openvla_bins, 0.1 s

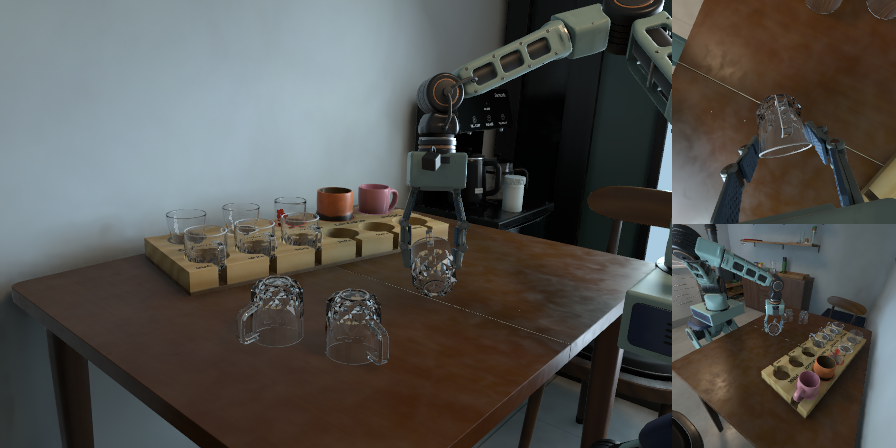R 169 58 997, -3 99 11, -100 -3 1, 74. Camera 373, 2 -97 -26

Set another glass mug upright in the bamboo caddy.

125 118 131 143 123 126 116
